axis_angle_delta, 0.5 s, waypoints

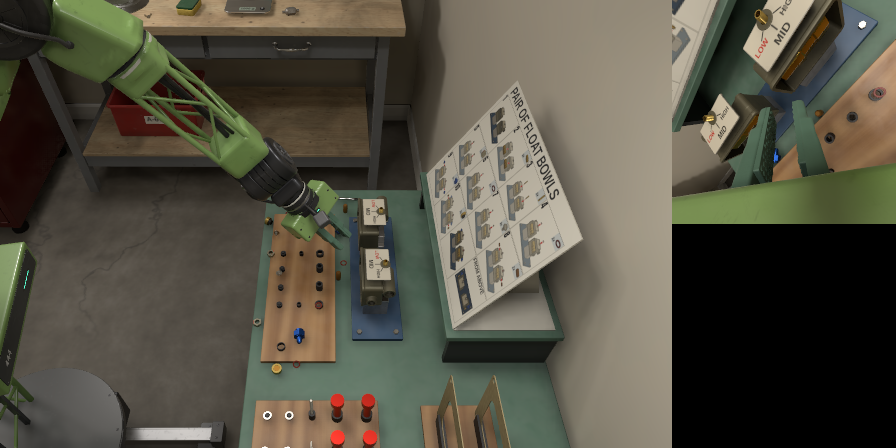R 904 -29 1013, 59 -18 -79, -67 -65 -36, 20. Base. Camera 740 -722 1866, 14 65 -75, 98 -20 1

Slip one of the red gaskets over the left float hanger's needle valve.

position: -3.0 -2.3 -3.7; rotation: -0.34 0.11 -0.93 32.0
base: 0.0 0.0 0.0
